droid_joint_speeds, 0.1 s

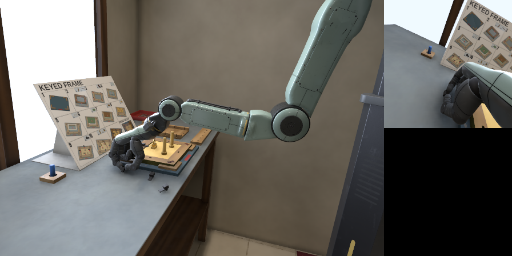R joints -51 8 90 1 -55 18, 425 496 -3, -8 18 -98, 80 60 5, 1, tips 22 40 128, 25 68 131, 8 52 83, -14 49 74. Torso joints 703. Base. Camera -340 678 374, 84 -47 -28, -47 -88 7

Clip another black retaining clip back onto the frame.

[0.02, 0.00, 0.25, 0.02, -0.25, -0.03, 1.00, 0.000, 0.000, 0.000, 0.001, -0.009, -0.007, 0.000, 0.000, -0.014, 0.000, 0.005, -0.010, 0.000, 0.000, 0.000, 0.00]
